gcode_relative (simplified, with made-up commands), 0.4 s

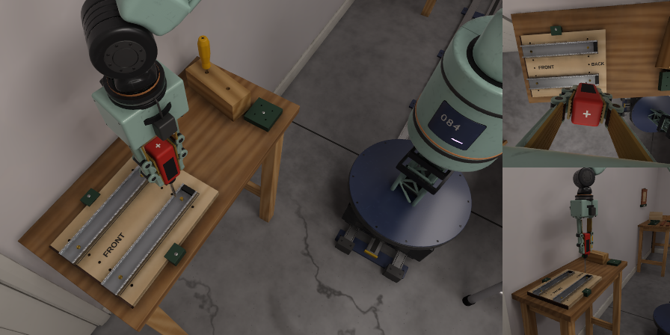R 808 -359 206, 1 0 -100, -100 -1 -1, 41. Base. Camera 973 46 907, -35 -35 -87, -70 71 0

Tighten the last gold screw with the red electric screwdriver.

G91 G1 X-10.1 Y-2.6 Z-16.8 A0.0 B0.0 C0.0 S31.3
